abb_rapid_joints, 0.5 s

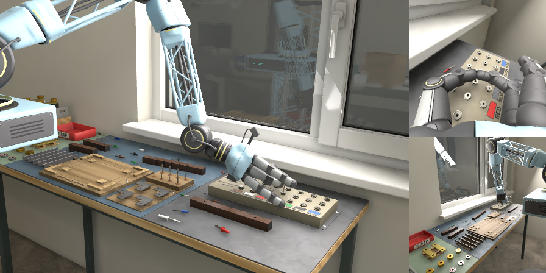R joints 14 62 -20 116 42 -52 94, 599 -529 67, 30 -88 -37, -93 -36 11, 0, tips 0 -14 158, 30 95 176, 0 6 160, -30 99 175. Torso joints 513. Camera -449 -945 509, 80 53 -27, 55 -83 2
MoveAbsJ [14.0,61.6,-20.3,115.5,42.4,-52.5,94.3], vmax, fine, tool0;
g_MoveTo 0.0;
Set_thumb [0.0,-14.1,158.5];
Set_index [30.3,94.8,176.2];
Set_middle [0.0,6.3,160.1];
Set_ring [-30.3,99.5,174.9];
Set_torso [512.9];

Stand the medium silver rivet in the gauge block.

MoveAbsJ [13.9,61.7,-20.3,115.9,42.4,-52.8,94.4], vmax, fine, tool0;
Set_thumb [0.0,-8.1,154.6];
Set_index [30.3,95.4,175.9];
Set_middle [0.0,-0.8,156.1];
Set_ring [-30.3,99.1,175.1];
